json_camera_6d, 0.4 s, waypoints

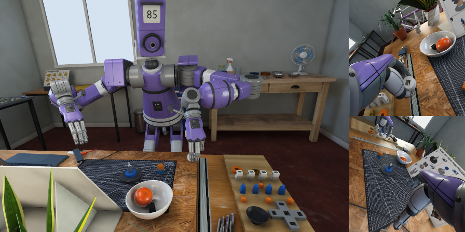R -394 84 778, 4 95 32, 63 22 -74, 96, tips 15 -12 123, 21 106 124, 4 106 125, -13 107 122. L 69 148 695, 5 95 32, -12 -31 94, 31, tips 15 -22 125, 24 -68 126, 7 -68 126, -10 -43 56. Base. Camera 479, -4 -95 -32
{"right": {"position": [-0.394, 0.084, 0.778], "rotation": [0.773, -0.228, 0.592, 0.633, 0.225, -0.741], "gripper": 0.096, "thumb": [0.015, -0.012, 0.123], "index": [0.021, 0.106, 0.124], "middle": [0.004, 0.106, 0.125], "ring": [-0.013, 0.107, 0.122]}, "left": {"position": [0.069, 0.148, 0.695], "rotation": [-0.992, 0.083, -0.096, -0.118, -0.309, 0.944], "gripper": 0.031, "thumb": [0.015, -0.022, 0.125], "index": [0.024, -0.068, 0.126], "middle": [0.007, -0.068, 0.126], "ring": [-0.010, -0.043, 0.056]}, "base": [0.000, 0.000, 0.000]}

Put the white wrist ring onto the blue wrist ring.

{"right": {"position": [-0.394, 0.085, 0.778], "rotation": [0.773, -0.229, 0.591, 0.633, 0.223, -0.741], "gripper": 0.096, "thumb": [0.015, -0.012, 0.123], "index": [0.021, 0.106, 0.124], "middle": [0.004, 0.106, 0.125], "ring": [-0.013, 0.107, 0.122]}, "left": {"position": [-0.092, 0.151, 0.706], "rotation": [-0.989, -0.004, 0.150, 0.144, -0.315, 0.938], "gripper": 0.017, "thumb": [0.015, -0.033, 0.123], "index": [0.023, -0.063, 0.124], "middle": [0.006, -0.062, 0.124], "ring": [-0.010, -0.042, 0.056]}, "base": [0.000, 0.000, 0.000]}
